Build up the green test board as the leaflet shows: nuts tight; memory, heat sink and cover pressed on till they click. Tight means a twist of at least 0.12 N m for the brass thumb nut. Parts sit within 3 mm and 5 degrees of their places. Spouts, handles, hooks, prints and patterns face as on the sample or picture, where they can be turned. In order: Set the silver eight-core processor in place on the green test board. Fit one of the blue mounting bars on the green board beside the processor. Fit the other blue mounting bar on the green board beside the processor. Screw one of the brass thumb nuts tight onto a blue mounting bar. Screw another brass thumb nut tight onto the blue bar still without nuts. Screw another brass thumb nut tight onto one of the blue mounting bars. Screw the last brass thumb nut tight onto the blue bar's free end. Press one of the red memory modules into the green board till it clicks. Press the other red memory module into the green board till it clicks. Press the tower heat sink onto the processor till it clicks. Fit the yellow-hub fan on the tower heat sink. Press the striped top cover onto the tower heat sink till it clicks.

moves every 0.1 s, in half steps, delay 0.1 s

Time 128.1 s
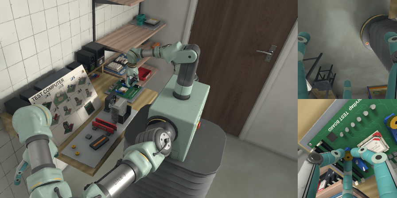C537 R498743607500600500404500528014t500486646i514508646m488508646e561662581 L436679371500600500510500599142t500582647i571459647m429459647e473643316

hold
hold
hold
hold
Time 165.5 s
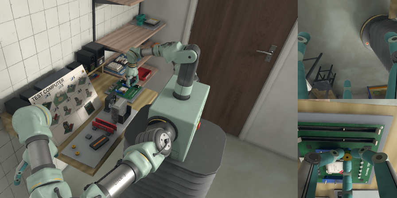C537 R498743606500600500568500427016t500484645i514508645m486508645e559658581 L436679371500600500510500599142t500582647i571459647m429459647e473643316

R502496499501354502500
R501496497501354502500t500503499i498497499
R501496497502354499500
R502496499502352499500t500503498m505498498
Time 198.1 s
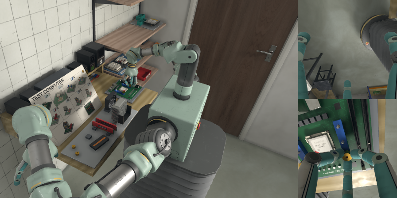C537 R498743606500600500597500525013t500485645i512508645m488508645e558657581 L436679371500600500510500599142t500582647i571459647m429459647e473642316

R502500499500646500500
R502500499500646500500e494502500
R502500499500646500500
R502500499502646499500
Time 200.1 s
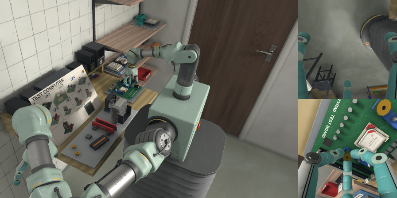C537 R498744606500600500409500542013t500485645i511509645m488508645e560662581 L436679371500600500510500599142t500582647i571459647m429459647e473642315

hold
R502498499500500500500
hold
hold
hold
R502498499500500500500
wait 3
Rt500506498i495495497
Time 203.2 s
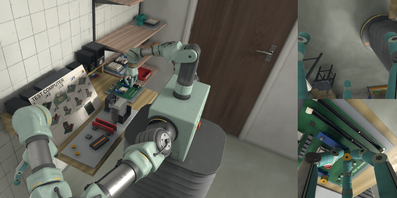C537 R498743606500600500600500491015t500484646i512509645m487507645e559657581 L436679371500600500510500599142t500582647i571459647m429459647e473642315

R502496499500354500500
R502496499500352500500m504499498
R502496499500352500500t500504498
R502498499500354500500
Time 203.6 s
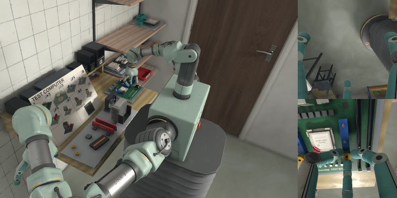C537 R498743607500600500581500559015t500484646i512508645m487508645e559657581 L436679371500600500510500599142t500582647i571459647m429459647e473642315

R502498499500354500500
R502498499500354500500e489492500 Le497498503
R502498499500354500500t500504498
R501500497500354500500i496497498
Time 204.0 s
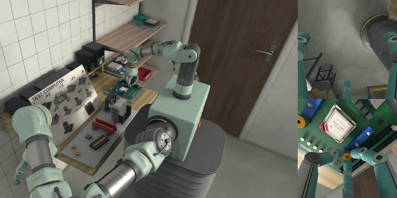C537 R498743607500600500512500599014t500484645i512508645m488508644e558656581 L436679371500600500510500599142t500582647i571459647m429459647e473642315

R501500497500360500500
R502500499500398500500
hold
R504500499500478500500i496496498
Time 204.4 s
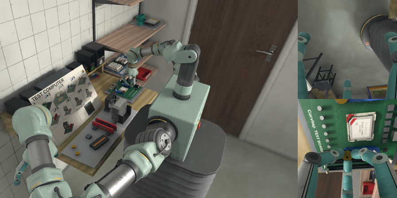C537 R498743607500600500443500582014t500485645i512509645m488508644e558655581 L436679371500600500510500599142t500582647i571459647m429459647e473642315

hold
hold
hold
R504500499500504500500t500500501i499497500m500499500
R504498499500514500500t500503499i496495498m503497498
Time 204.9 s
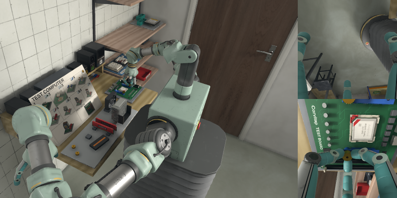C537 R498743607500600500440500580014t500485645i512509645m488508644e558655581 L436679371500600500510500599142t500582647i571459647m429459647e473642315

R504498499500552500500t500506498i492493496m507495497
R504500499500594500500i492494496
R504500499500626500500
R504500499500640500500
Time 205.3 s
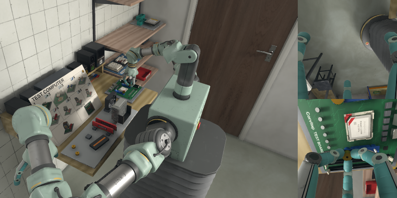C537 R498743607500600500460500592014t500485645i512509645m489508645e558656581 L436679371500600500510500599142t500582647i571459647m429459647e473642315

R503500497498646501500e494504502
R504500499498648501500
R502500499500648500500
R502500499500648500500
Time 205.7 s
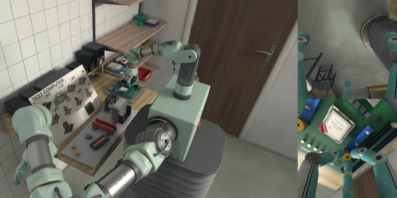C537 R498743606500600500547500588013t500485645i512508645m489508645e558656581 L436679371500600500510500599142t500582647i571459647m429459647e473642315

R502498499500648500500
R502500499500648500500
R502500499500646500500
R502500499500646500500e494502500
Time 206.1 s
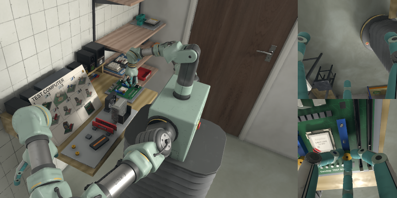C537 R498743606500600500597500526013t500485646i512508645m489508645e559658581 L436679371500600500510500599142t500582647i571459647m429459647e473642315

R502500499500646500500
R502500499500646500500
R502500499500646500500t500506497i493496497m505495497
R503500501500648500500
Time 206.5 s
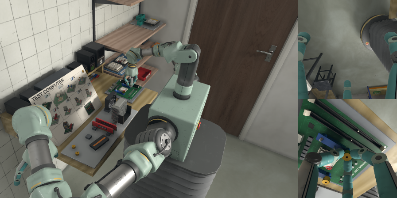C537 R498743606500600500590500456013t500485646i512508645m488508645e559658581 L436679371500600500510500599142t500582647i571459647m429459647e473642315

R503500501500648500500
R503500501500648500500
R503500501500646500500
R503500501500646500500
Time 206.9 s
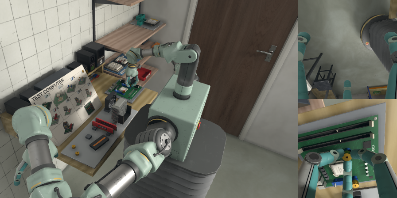C537 R498743606500600500528500404013t500485645i511509645m488508645e560659581 L436679371500600500510500599142t500582647i571459647m429459647e473642315

R503500501500646500500e494502500
R504500500500646500500
R504500500500646500500
R504498500500646500500i494495496m507495496
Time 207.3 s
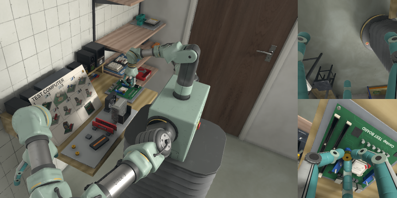C537 R498744606500600500449500414013t500485645i511509645m488508645e560660581 L436679371500600500510500599142t500582647i571459647m429459647e473642315

R504500500500648500500
R504500500500648500500
R504500499500648500500
R504498499498640501500
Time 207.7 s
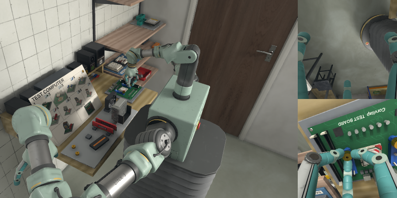C537 R498744606500600500401500489014t500485645i512509645m488508645e560661581 L436679371500600500510500599142t500582647i571459647m429459647e473642315

R504498499500600500500
R504498499500556500500
hold
hold
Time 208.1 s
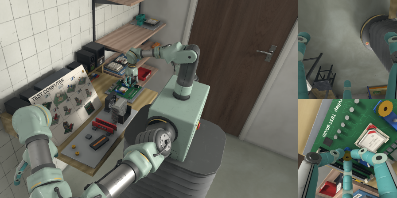C537 R498744607500600500409500541014t500485645i512509645m488508645e561662581 L436679371500600500510500599142t500582647i571459647m429459647e473642315

hold
hold
R504498499500496500500t500503498i497497498m503497498
R504498499500486500500t500501500i499500500m501500500
